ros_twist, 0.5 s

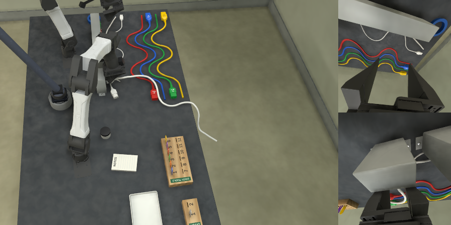R 237 48 63, 21 -6 -98, 9 99 -4, 33. L 279 342 199, 25 6 -97, 1 100 7, 75. Camera 172 -1007 1379, 19 52 -83, 97 -23 8

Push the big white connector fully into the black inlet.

right_twist: {linear: {x: -0.007, y: 0.002, z: 0.002}, angular: {x: 0.03, y: 0.07, z: -0.01}}
right_gripper: {position: 0.064}
left_twist: {linear: {x: 0.000, y: 0.000, z: 0.000}, angular: {x: 0.00, y: 0.00, z: 0.00}}
left_gripper: {position: 0.075}
